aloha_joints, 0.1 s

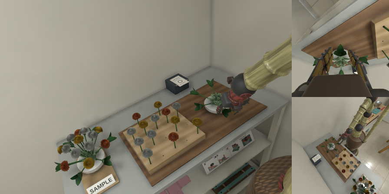R joints -17 -25 39 129 -56 18 -99, 437 55 112, 49 -11 -86, 21 98 0, 58. Torso joints 116. Base. Camera -161 455 761, 81 -5 -59, -21 -96 -20
[-0.303, -0.436, 0.678, 2.252, -0.971, 0.308, -1.736, 0.44, 0.116, 0.000, 0.000, 0.000]

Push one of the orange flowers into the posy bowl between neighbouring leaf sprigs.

[-0.307, -0.438, 0.666, 2.261, -0.962, 0.312, -1.742, 0.44, 0.116, 0.000, 0.000, 0.000]
